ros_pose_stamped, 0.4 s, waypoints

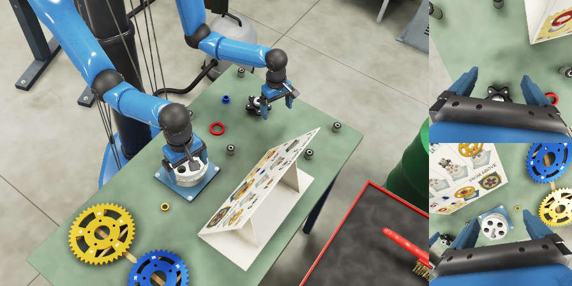R 634 -35 1155, 7 9 -99, 14 -99 -8, 94. L 458 404 983, 16 5 -98, -1 -100 -6, 94. Base. Camera 1223 -283 2179, -50 28 -82, 47 88 1
right_pose: {position: {x: 0.6341, y: -0.0354, z: 1.1552}, orientation: {x: -0.996, y: -0.067, z: -0.037, w: 0.040}}
right_gripper: {position: 0.0940}
left_pose: {position: {x: 0.4583, y: 0.4036, z: 0.9833}, orientation: {x: -0.996, y: 0.010, z: -0.083, w: 0.028}}
left_gripper: {position: 0.0940}
base: {forward: 0.0000, left: 0.0000, turn_left: 0.000}

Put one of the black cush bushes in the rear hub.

right_pose: {position: {x: 0.6352, y: -0.0351, z: 1.1544}, orientation: {x: -0.996, y: -0.066, z: -0.037, w: 0.040}}
left_pose: {position: {x: 0.5582, y: 0.4445, z: 0.9890}, orientation: {x: -0.984, y: 0.007, z: -0.177, w: 0.022}}
left_gripper: {position: 0.0498}
base: {forward: 0.0001, left: 0.0000, turn_left: 0.000}
